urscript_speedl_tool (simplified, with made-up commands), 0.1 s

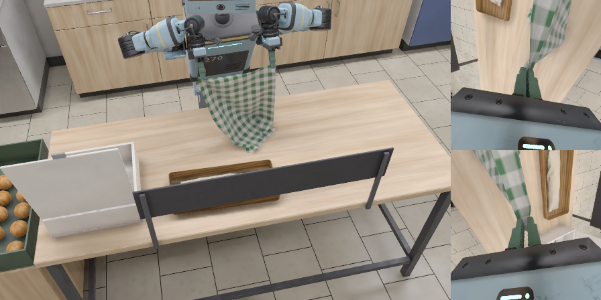R -131 1043 1459, 10 92 -38, 18 -39 -90, 8. L 166 1044 1523, 8 92 -38, -18 39 90, 2. Base. Camera 1386, -2 71 70, 100 3 0

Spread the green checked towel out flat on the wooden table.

right: speedl(in_tool([0.000, 0.000, 0.000, 0.00, 0.00, 0.00]), a=5)
right: rq_move(243)
left: speedl(in_tool([0.000, 0.000, 0.000, 0.00, 0.00, 0.00]), a=5)
left: rq_move(255)
set_base([0.000, -0.068, 0.01])
